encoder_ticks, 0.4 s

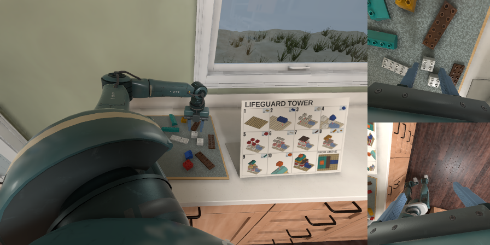R joints -16 143 44 84 -39 106 -149, 384 -272 465, 0 0 -100, 0 -100 0, 110. L joints 86 80 -97 93 -92 79 64, 412 485 58, 0 1 -100, 77 -63 -1, 48. Torso joints 457. Base. Head 57 37. Camera 76 73 499, 43 67 -60, 84 -54 0
1868,3674,2547,3005,1600,3259,348,110,3023,2963,946,3110,1004,2948,2775,48,457,0,0,2048,2699,2471

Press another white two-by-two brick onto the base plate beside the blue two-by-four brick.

1868,3673,2548,3005,1600,3259,348,110,2991,2956,933,3098,1003,2906,2765,48,457,0,0,2048,2699,2471
